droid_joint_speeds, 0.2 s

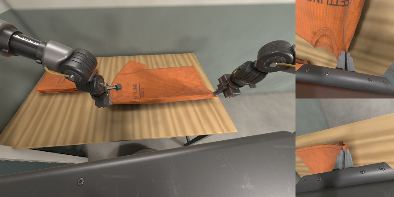R joints 117 74 -126 125 -70 -10 -129, 421 -464 84, 23 -1 -97, -97 5 -23, 4. L joints 112 18 -124 129 -60 -12 102, 449 159 85, 22 -1 -97, -97 5 -22, 4. Torso joints 684. Base. Head -8 56. Camera 121 -10 568, 55 -8 -83, -14 -99 0

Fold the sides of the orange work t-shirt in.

[-0.14, 0.26, -0.05, 0.29, 0.11, -0.35, 0.00, 1.00, -0.17, -0.09, -0.08, 0.30, -0.05, -0.47, 0.36, 1.00, -0.001, 0.000, 0.000, 0.00, 0.00, 0.00]
